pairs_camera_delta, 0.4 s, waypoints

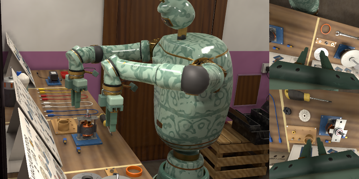R -253 63 1594, -7 95 29, 61 27 -75, 20. L -84 127 1304, -7 96 29, 34 29 -89, 41. Base. Camera 682, 7 -95 -30

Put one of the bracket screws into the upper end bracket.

R: position x=-96 y=+41 z=+118 rotation rx=+2.3 ry=-25.4 rz=-7.4 grip=+3 | L: position x=+0 y=+0 z=+0 | base forward=+0 left=+0 turn_left=+0.0
